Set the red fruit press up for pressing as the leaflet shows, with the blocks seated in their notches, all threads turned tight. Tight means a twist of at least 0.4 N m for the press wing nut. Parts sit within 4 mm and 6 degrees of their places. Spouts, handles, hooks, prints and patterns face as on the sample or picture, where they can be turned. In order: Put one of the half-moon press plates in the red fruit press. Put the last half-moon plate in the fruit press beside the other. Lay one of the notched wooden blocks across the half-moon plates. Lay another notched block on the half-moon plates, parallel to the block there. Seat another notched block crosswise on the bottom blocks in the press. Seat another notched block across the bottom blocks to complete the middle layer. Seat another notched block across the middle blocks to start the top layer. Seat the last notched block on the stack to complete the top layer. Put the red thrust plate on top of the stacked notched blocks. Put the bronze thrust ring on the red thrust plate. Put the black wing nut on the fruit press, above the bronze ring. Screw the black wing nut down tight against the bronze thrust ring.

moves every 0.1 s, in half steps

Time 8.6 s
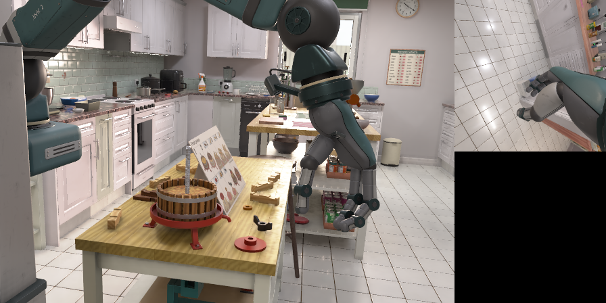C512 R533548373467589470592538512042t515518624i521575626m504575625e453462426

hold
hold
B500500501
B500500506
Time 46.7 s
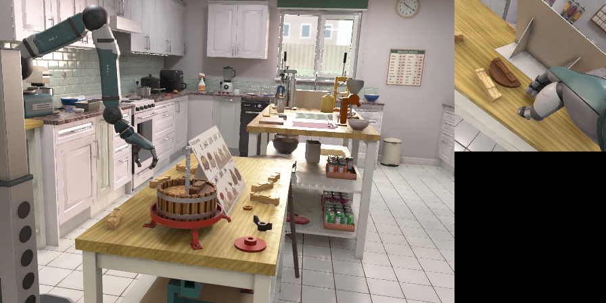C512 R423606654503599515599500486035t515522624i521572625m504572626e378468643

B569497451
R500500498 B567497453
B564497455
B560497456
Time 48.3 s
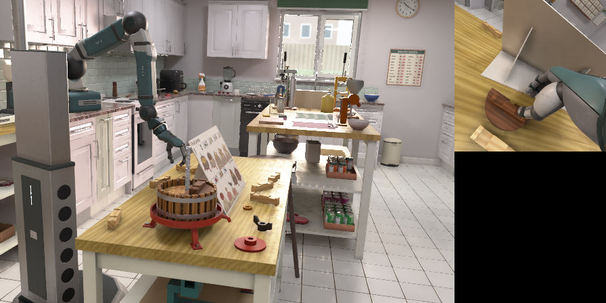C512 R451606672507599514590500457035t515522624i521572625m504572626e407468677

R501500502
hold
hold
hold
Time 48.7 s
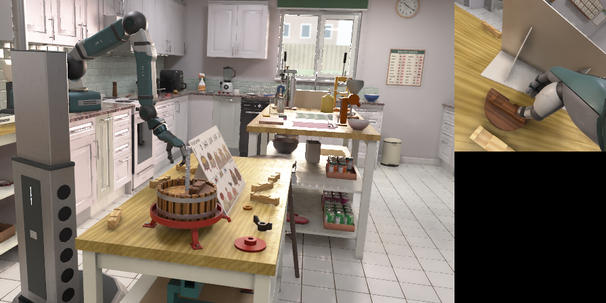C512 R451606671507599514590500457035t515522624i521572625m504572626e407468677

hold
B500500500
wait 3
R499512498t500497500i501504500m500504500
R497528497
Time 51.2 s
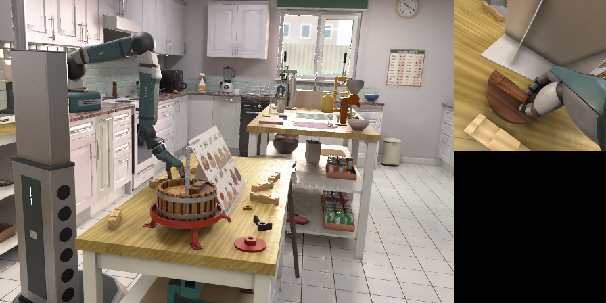C512 R450627670507599513590500456020t515529625i521564625m504565625e415488673

Rt504535484i499478491m500490495
Rt505537482i499476489m500488494
Rt505537482i499474489m500486494
hold
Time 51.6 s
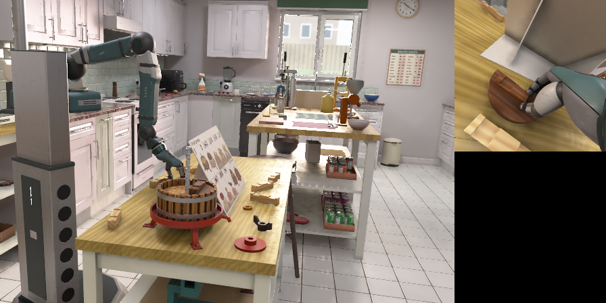C512 R450627670507599513590500456017t515532624i517564625m503563624e415488673

hold
R500496500t504535483m501489496
R500492500t503533484i504475490m502490496
R500484500t502532486i504476491m502491497
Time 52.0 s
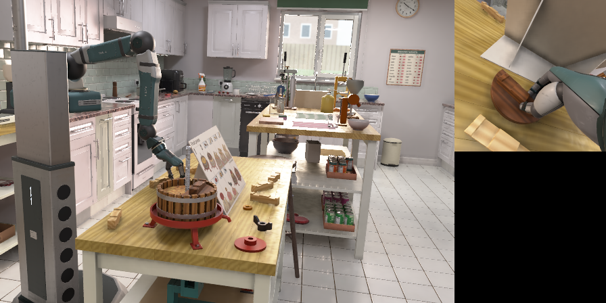C512 R450626670507599513590500456017t516531624i515564625m503563624e415487674

R499472498t501530487i505477492
R497460495501502502500t501529488i505478492
R495450489501504502500t500528488i502479492m500491496
R489440476500506500500t501526490i499482493
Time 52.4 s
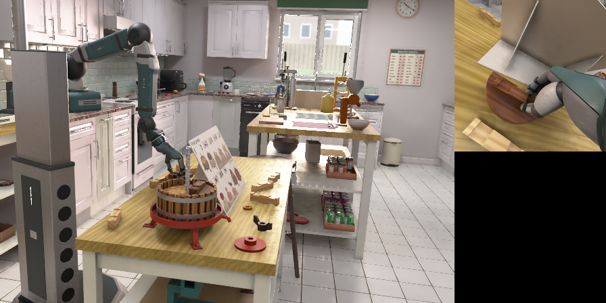C512 R450617668506599514589500455018t513531624i521563625m505565625e412479673

R484434465500510500500t502524491i499484494m499491496
R478434450500514500500t503523492i500485495
R475434436500516500500i499485495
R470436427500520500500t504524491
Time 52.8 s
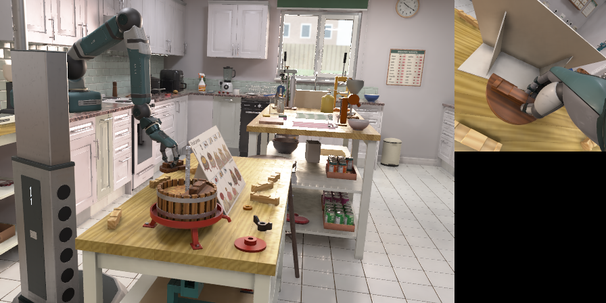C512 R445603657508599513584500445018t513530624i521563625m504564625e403466669

R467438422500522500500t504525490i499484494
R466438420500522500500t504526490i499483494
R466438418501520502500t505528489i499482493m501490496
R466438418501520502500t505529488i499481493m501489496
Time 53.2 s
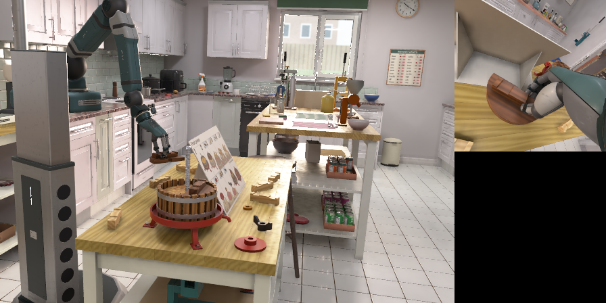C512 R438590640510599512574501433018t513531624i521563625m504564625e391454663

R465436416500520500500
R465436416500520500500
R466438418500520500500
R467440422500520500500
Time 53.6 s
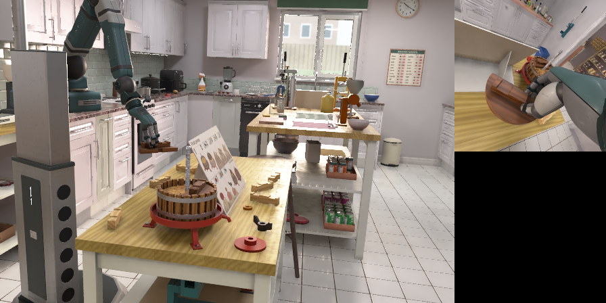C512 R432578626511599510564501423018t513531624i523563625m505565625e378445661

R468444426500518500500
R473452437498514501500t505527489i498483493
R478462448498510501500
R484474463500508500500
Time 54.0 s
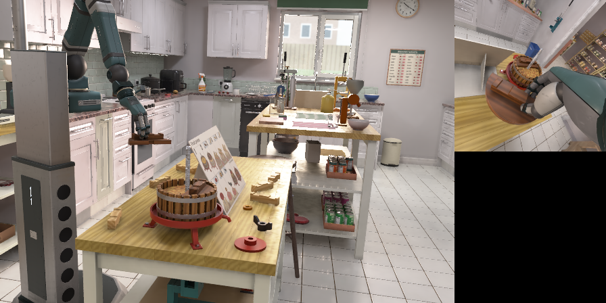C512 R426567611512599508555500417018t513530624i522563625m505564625e369441661

R489482476500506500500
R492490488
R497496497t506528489m500490496
hold
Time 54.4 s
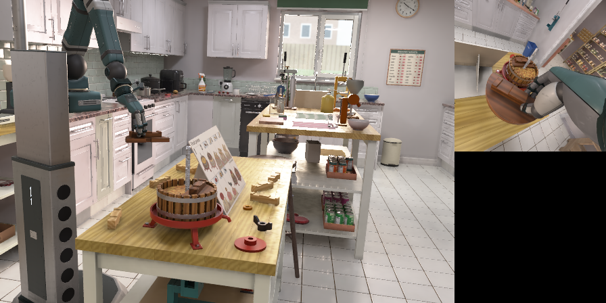C512 R425565609513599508553500415018t514530624i522563625m505564625e367440662

hold
hold
B498500501
B494500505
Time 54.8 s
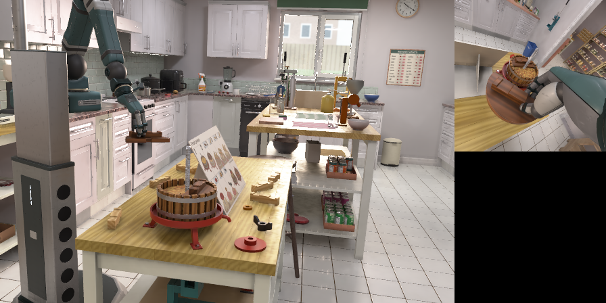C512 R425566609512599508554500416018t515530624i522563625m504564625e367440661

B487500510
B479500515
B472500519
Ri498482493 B465499523
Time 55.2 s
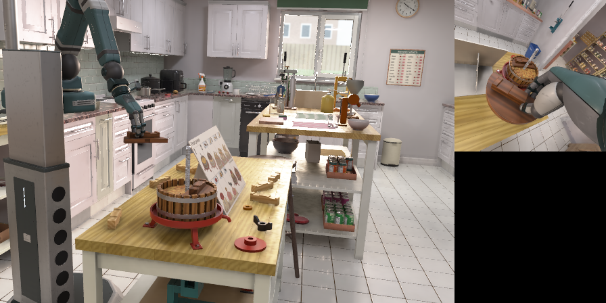C512 R424566606512599509558500418018t515530624i522563625m504564625e364440656

B459499528
B453499532
R500500500 B448498536
B442498542
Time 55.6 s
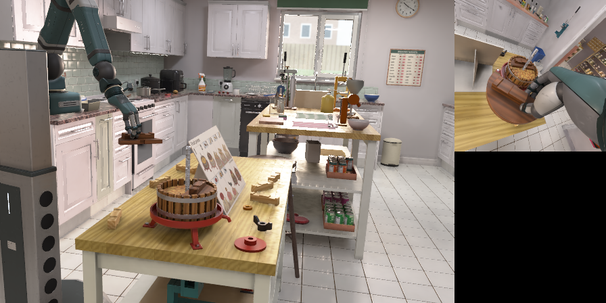C512 R421566599511599510565500424018t515530624i522563625m504564625e356440643

B438498544
B435497547
B432497550
B429497550
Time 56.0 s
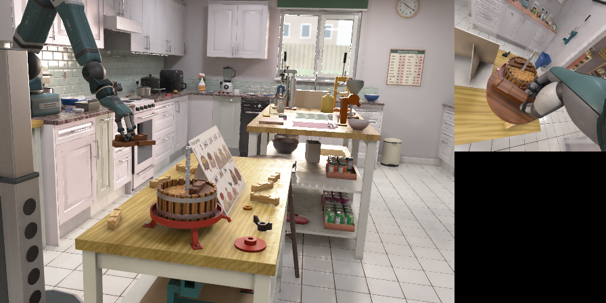C512 R418566589510599511575500434018t515530624i522563625m504564625e348440624

B427497551
B426496554
B426496554
R502500502 B427496552
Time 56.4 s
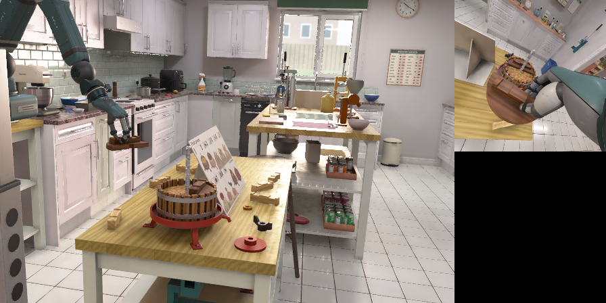C512 R416566577508599513584500446018t515530624i522563625m504564625e341440600

B428496550
B430497549
B432497547
B435497547
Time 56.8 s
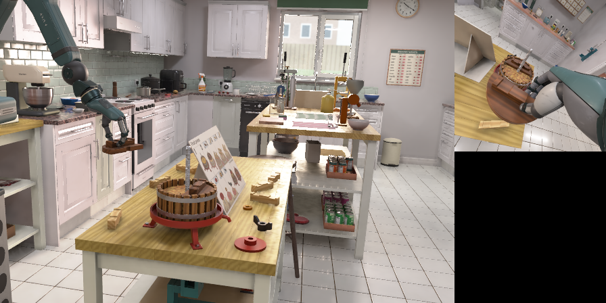C512 R416566565506599514591500459018t515530624i522563625m504564625e339440576

Rt506529489m500490496 B440497544
B444497539
B449498535
B455498531
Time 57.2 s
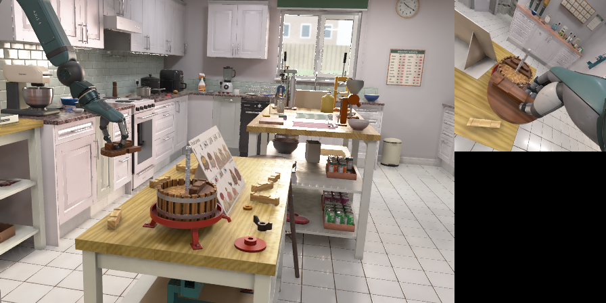C512 R418566554504599515596500472018t516530624i522563625m504563625e339440558

B461498527
Rt504528489m500491496 B467499523
B474499517
R501498498 B481499512
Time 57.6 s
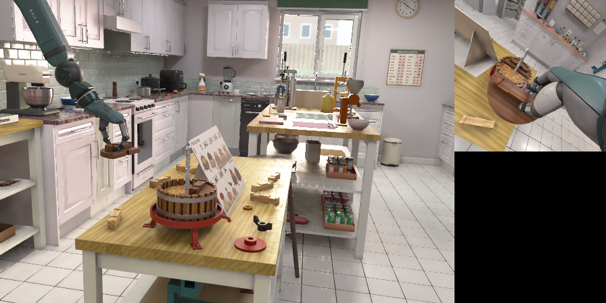C512 R419566550503599515598500478018t516530624i522563625m504563625e341440546

B488499508
hold
hold
hold
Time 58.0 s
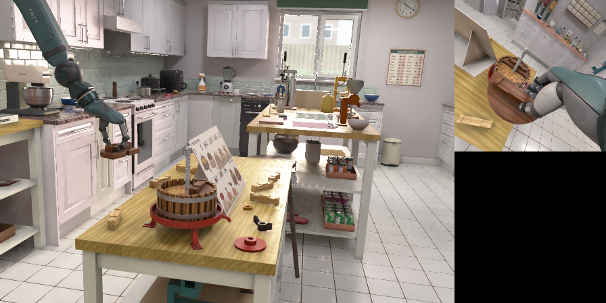C512 R420566548503599515598500479018t516530624i522563625m504563625e341440544

R499500502t503527489
hold
hold
hold
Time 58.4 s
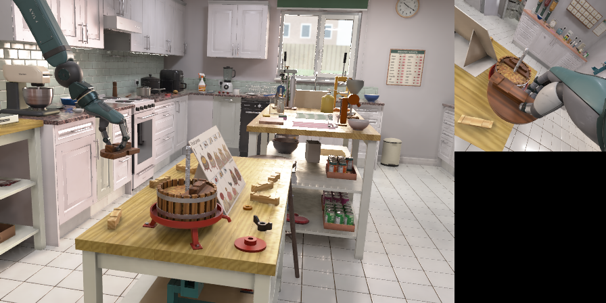C512 R419566549503599515598500479018t516530624i522563625m504563625e341440544

hold
Rt503528489i498482493
hold
hold
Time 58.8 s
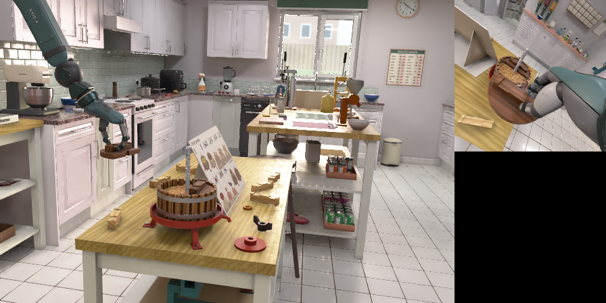C512 R419566549503599515598500479018t516530624i521563625m504563624e341440544

B500500500
hold
Rt502529489
hold
hold
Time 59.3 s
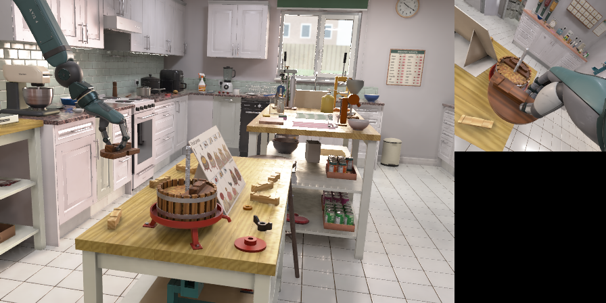C512 R419566549503599515598500479018t515530624i521563625m504563624e341440544

R498500511500498500500
R498500522500496500500
R496500542501492498500
R496498558503488499500
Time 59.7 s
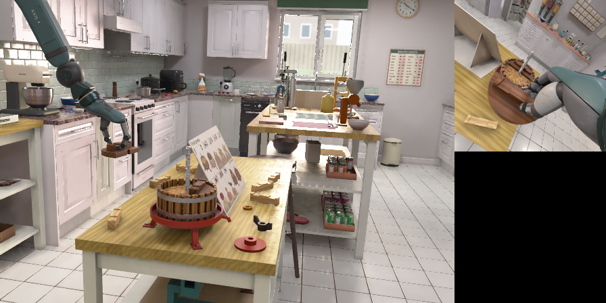C512 R419566555503599515599500484018t515530624i521563625m504563624e341440546

R494498578503484499500t503528489
R493498594503482499500
R492500607503480499500
R492500612504480500500
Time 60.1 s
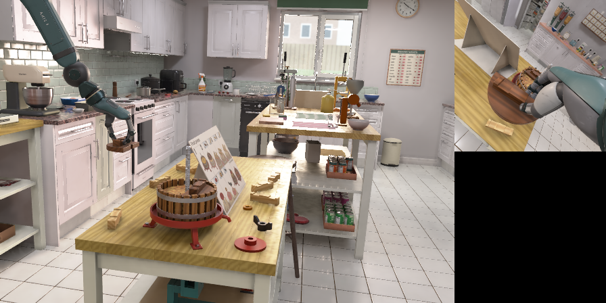C512 R418566571501599517600500495018t515530624i521563625m504563624e341440552

R491500613504480500500
R490500615505480499500
R490500615505480499500
R490500615504480500500
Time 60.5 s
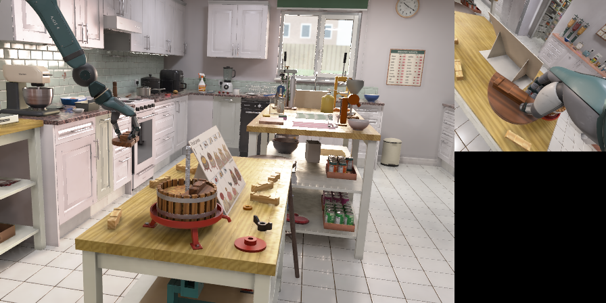C512 R416566597498598519599499512018t515530624i521563625m504563624e342442561

R490498610504480500500t502527489m501492497
R492498604504482500500
R492500588504486500500
R492500572503490499500
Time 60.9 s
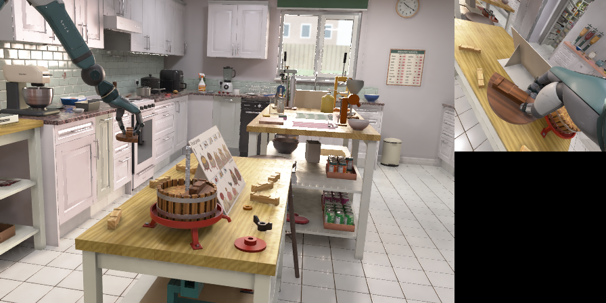C512 R414566617496598521597499523018t514530624i521563625m504563625e343445569

R493498551503492499500
R496498535
R496498519502498501500
hold
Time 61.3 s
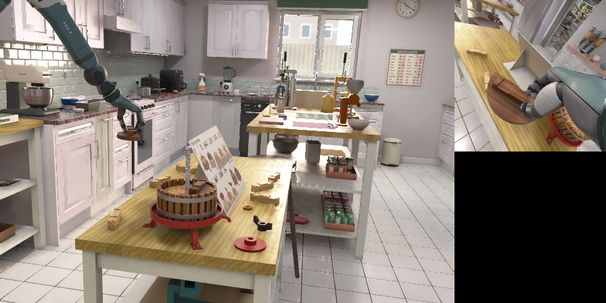C512 R414566623495598522597499526018t514530624i521563625m504564625e343447573

hold
R500500500
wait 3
B498500496
B494500484
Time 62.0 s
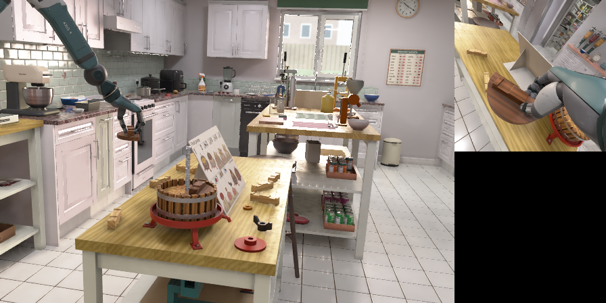C512 R414566623495598522597499526018t514530624i521563625m504564625e343447572

B488500467
R502498497 B482501450
R502498496 B476501437
B473502429
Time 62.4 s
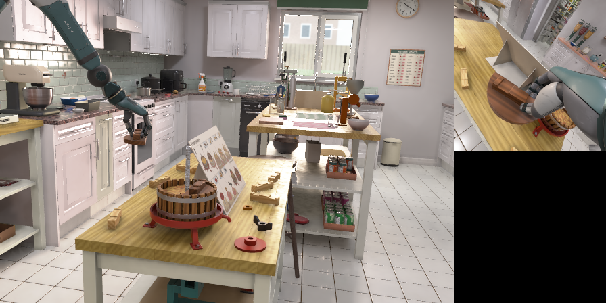C512 R426566601498598522599499514018t514530624i521563625m504564625e349447560

R499498497 B473502426
B474502428
B476502435
B480502446
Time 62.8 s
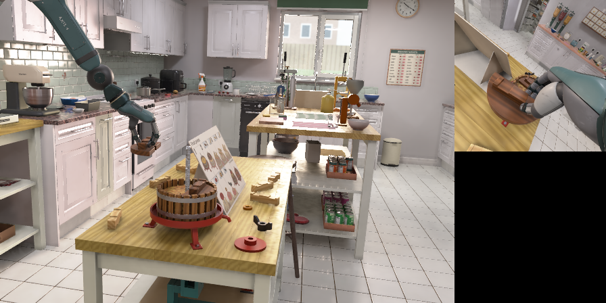C512 R439566563502598522600499494018t514530624i521563625m504564625e355447538

R500500502 B486501462
R499500504 B492501481
hold
R499500504
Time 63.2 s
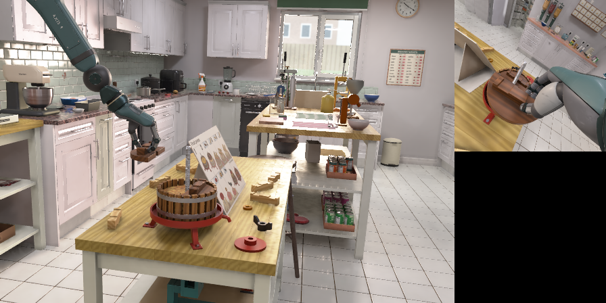C512 R442566549504597522599499486018t514530624i521563625m504564625e356447530

hold
hold
hold
B500500500
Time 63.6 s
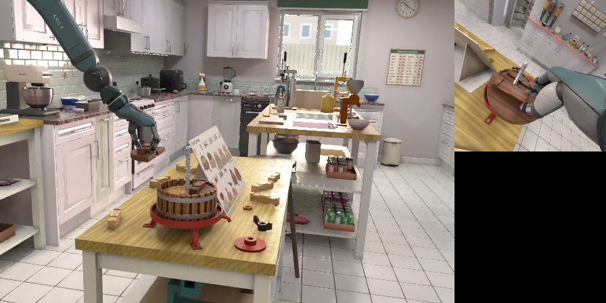C512 R442566550504597522599499487018t514530624i521563625m504564625e356447530

hold
hold
R508504503
R518512504502502500500
R531522508502502502500
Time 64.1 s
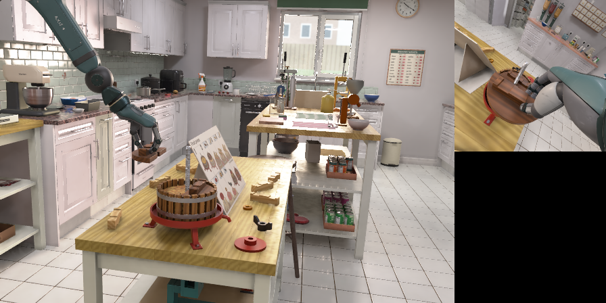C512 R443567550504597522599499486018t514530624i521563625m504564625e358448531

R543532512504504503500
R550540515504504503500
R554546516504504503500t503528489m500491496
R553548513504504503500
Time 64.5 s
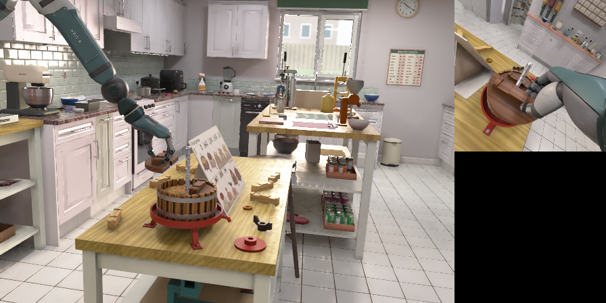C512 R453576553502597524599502483018t514530624i521563625m504564625e367457533

R547546513
R533536509
R521526507
R512518504
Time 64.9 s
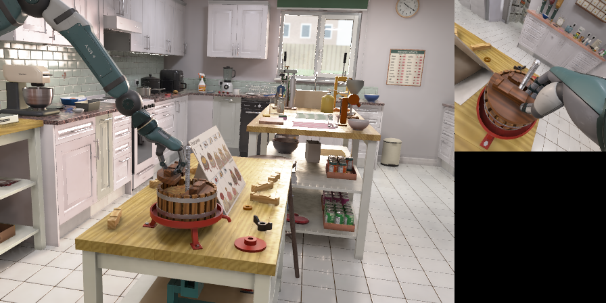C512 R461584555501597525598503483018t514530624i521563625m504564625e374467534

R506512503
R502504500
R500500500
hold
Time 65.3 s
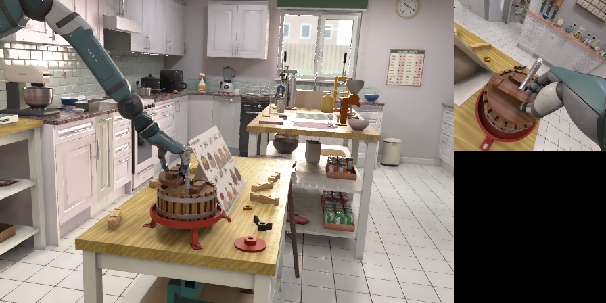C512 R462586555502597525598503483018t514530624i521563625m504564625e375468534

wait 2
R500500500
R502502500
R506504499502502500500
R508504499
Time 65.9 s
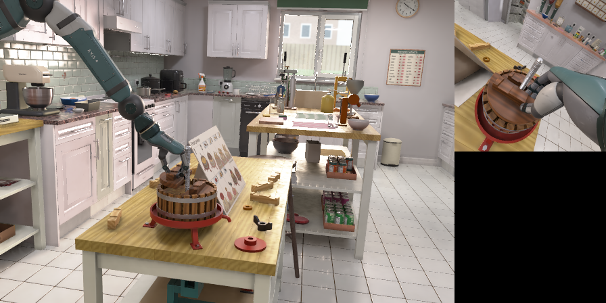C512 R463586555502597526598503482018t514530624i521563625m504564625e375469534

R508506499
R506506499500500500500
R504508499
R502510500
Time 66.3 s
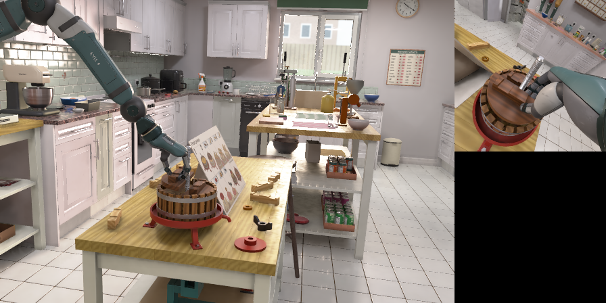C512 R464588555502597526598503482018t514530624i521563625m504564625e376471534

R500512500
R498512500
R500510500
R500510502
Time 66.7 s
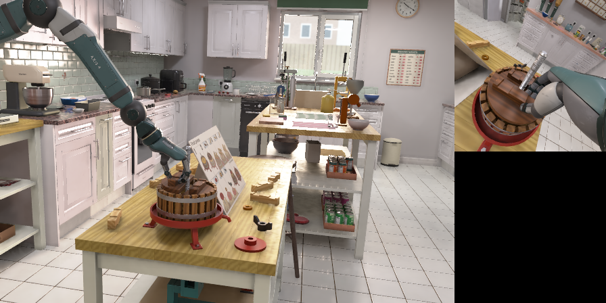C512 R464591555502597526598503482018t514530624i521563625m504564625e377473534

R500510502
R498510500
R498510500
R498512500
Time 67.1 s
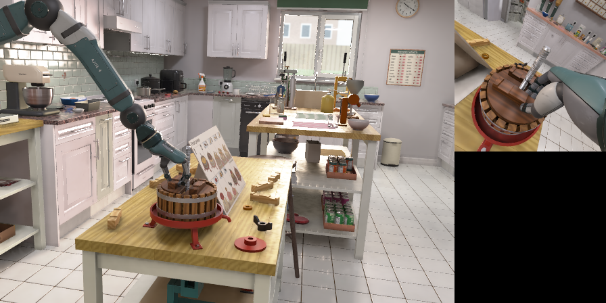C512 R464593555502597526598503482018t514530624i521563625m504564625e378474534

R500512502
R500510502
R500510500
R498512500
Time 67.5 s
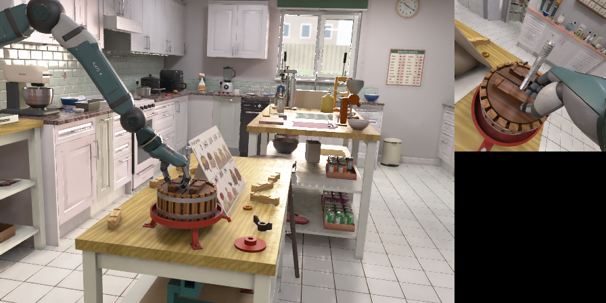C512 R464596555502597526598503482018t514530624i521563625m504564625e379476535

R498510500
R500508500
R500508500t503530488i499481493m501491497
R500500500500500500500t503531487
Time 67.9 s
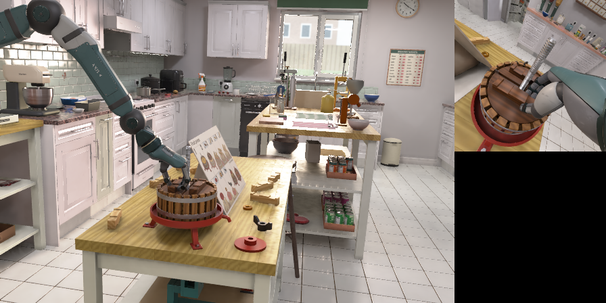C512 R464596555502597526598503482018t514530624i520563625m504563624e379477535

hold
hold
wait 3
Rt503527490i500483494m500491497
R500502502500500502500t501512497i500493498m500496499
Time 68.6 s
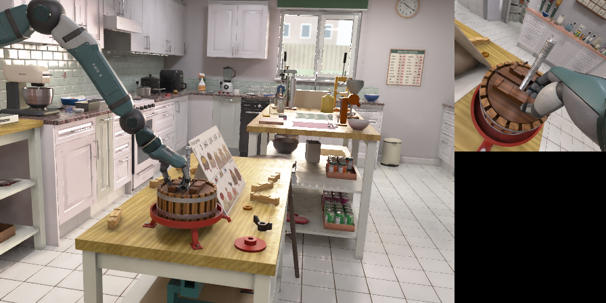C512 R464596555502597526598503482018t514530624i520563625m504564625e379477534

Rt500499500i500501500m500501500
Rt500497500i500503500m500503500
Rt500496500i500505500m500505500
Rt501493500i500507500m500508500
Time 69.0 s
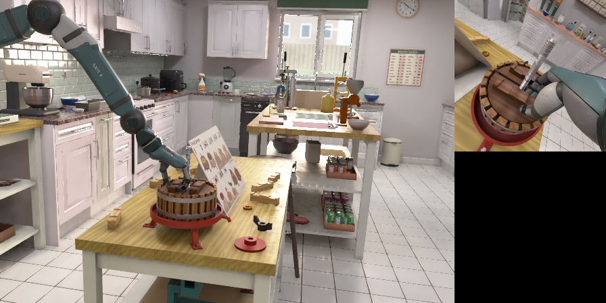C512 R464596555501597526598503482025t513527624i520567625m504567624e379477535

R500500500i501506500m500509501
Rt501496500i501503500m500509501
Rt501499500
Rm500505501
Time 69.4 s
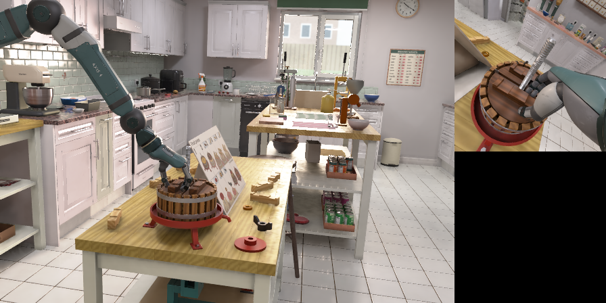C512 R464596555502597526598503482036t515522624i521572625m504574625e379477534

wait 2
Rm500502501
R500498500
R500496500m500501502
R501486496500502500500m500500501
R499476492m500496500
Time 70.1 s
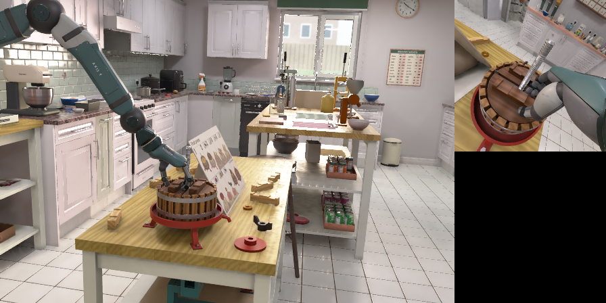C512 R464596555501597526598503482037t515522624i521572625m504576626e379476534

R493464491m500496499
R489456492
R480446501498496500500
R468442510494490499500m500499500
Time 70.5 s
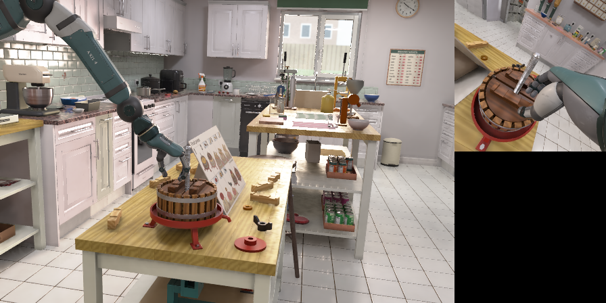C512 R462586553502597525598503482035t515522624i521572625m504572625e375468533

R456438524492484499500
R444438539492480499500
R437440550490476499500
R430442555488472498500
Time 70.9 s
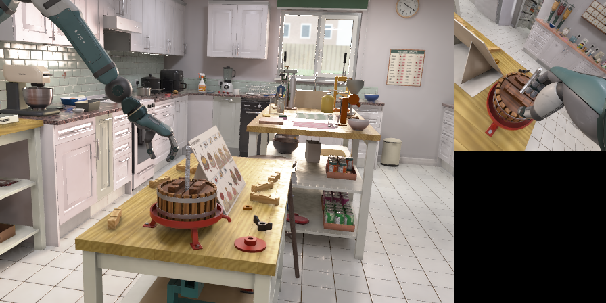C512 R451573560500598519600500495034t515522624i521572625m504572625e365455535

R427444561488470498500
R427444563488468498500
R433454563488468498500
R438466566488468498500
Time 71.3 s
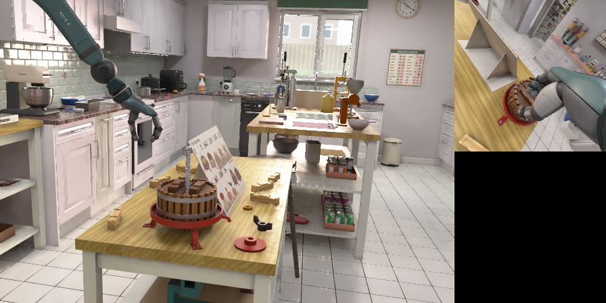C512 R436562571499599510598499518034t515522624i521572625m504571625e352445539

R450488570490468499500
R460508573490468497500
R473532577490470497500
R485552581490470497500
